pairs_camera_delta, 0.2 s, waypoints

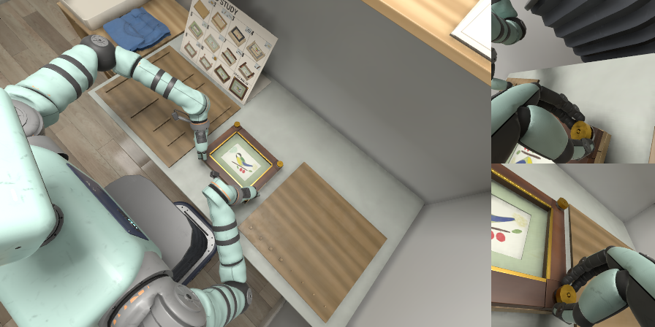R 1 119 830, -8 35 93, 97 -18 15, 22, tips 13 22 104, 20 56 105, 6 58 106. L -165 -41 875, -9 35 93, -23 -92 32, 21, tips 14 -22 104, 21 -55 106, 6 -57 106. Base. Camera 871, 8 -35 -93

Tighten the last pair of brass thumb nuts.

R: position x=+0 y=+1 z=+0 rotation rx=+1.6 ry=-8.5 rz=-21.3 grip=+4 thumb thumb_x=+0 thumb_y=-2 thumb_z=+0 index index_x=-1 index_y=+2 index_z=+0 middle middle_x=+0 middle_y=+2 middle_z=+0 | L: position x=+0 y=+0 z=+0 rotation rx=+1.9 ry=-7.9 rz=-21.0 grip=+5 thumb thumb_x=+0 thumb_y=+3 thumb_z=+0 index index_x=+0 index_y=-3 index_z=+0 middle middle_x=+0 middle_y=-3 middle_z=+0 | base forward=+0 left=+0 turn_left=+0.0
